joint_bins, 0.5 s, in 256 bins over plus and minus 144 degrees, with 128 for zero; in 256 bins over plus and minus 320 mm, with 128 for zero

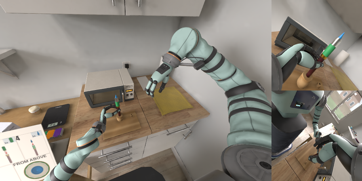R joints 62 71 -23 116 -90 110 107, 348 -195 426, 0 0 -100, -21 98 0, 33, tips 13 16 104, 20 62 105, 5 62 105. L joints 20 24 -42 117 -7 -33 134, 446 -34 258, 26 -96 -8, -96 -26 -6, 10, tips 13 -26 106, 18 -49 103, 4 -48 101. Torso joints 296. Base. Camera 114 -28 674, 71 -24 -66, -30 -95 2

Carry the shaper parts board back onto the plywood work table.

128 128 128 128 128 128 128 103 128 128 128 128 128 128 128 128 128 129 128 127 128 130 126 129 0 128 128 128 128 128 128 128 128 128 128 128 128 128
